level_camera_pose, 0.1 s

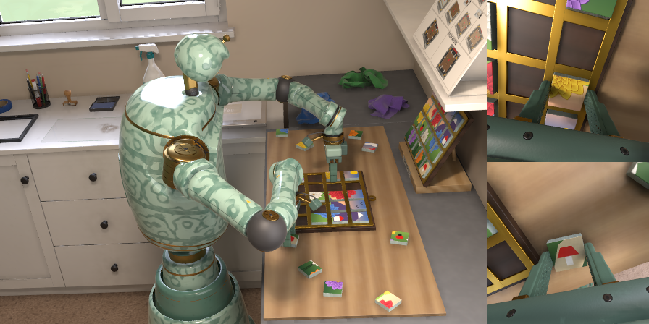R 45 1071 1420, 0 100 -1, -27 -1 -96, 46. L 208 1062 1731, -1 100 -2, 5 2 100, 49. Base. Camera 1099, -4 50 87, 100 8 0
R511768605500600499473499404046 L552765683499600498505502600049 B500500500

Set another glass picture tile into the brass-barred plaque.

R511766605499600499473499404044 L552764683499600498505502600061
